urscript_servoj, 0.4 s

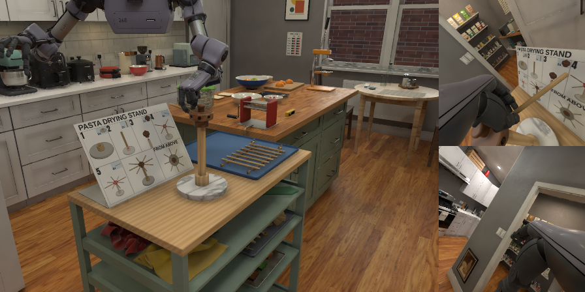R joints -22 48 135 -7 -40 60, 470 -345 450, 62 9 -78, 79 -9 61, 96, tips 15 -12 123, 26 105 124, 5 106 125, -16 106 122, -40 102 103. L joints 12 16 112 45 -96 -36, 481 249 292, -2 -2 -100, -60 80 0, 6, tips 15 -37 124, 21 -58 125, 5 -57 125, -12 -42 56, -28 -40 51. Torso joints 759. Base. Camera 1696 351 592, -94 0 -34, 0 100 0
servoj([-0.3814, 0.8344, 2.3575, -0.1189, -0.6907, 1.0480]) # right
rq_move(0) # right
set_thumb([0.015, -0.012, 0.123]) # right
set_index([0.026, 0.105, 0.124]) # right
set_middle([0.005, 0.106, 0.125]) # right
set_ring([-0.016, 0.106, 0.122]) # right
set_little([-0.040, 0.102, 0.103]) # right
servoj([0.2133, 0.2707, 1.9601, 0.7874, -1.6749, -0.6262]) # left
rq_move(239) # left
set_thumb([0.015, -0.037, 0.124]) # left
set_index([0.021, -0.058, 0.125]) # left
set_middle([0.005, -0.057, 0.125]) # left
set_ring([-0.012, -0.042, 0.056]) # left
set_little([-0.028, -0.040, 0.051]) # left
set_torso([0.759])
set_base([0.000, 0.000, 0.0000])

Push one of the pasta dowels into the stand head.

servoj([0.2202, 0.2760, 1.9599, 0.7937, -1.6787, -0.6216]) # left
rq_move(231) # left
set_index([0.022, -0.061, 0.126]) # left
set_middle([0.005, -0.060, 0.125]) # left
set_ring([-0.011, -0.041, 0.057]) # left
set_little([-0.027, -0.040, 0.051]) # left
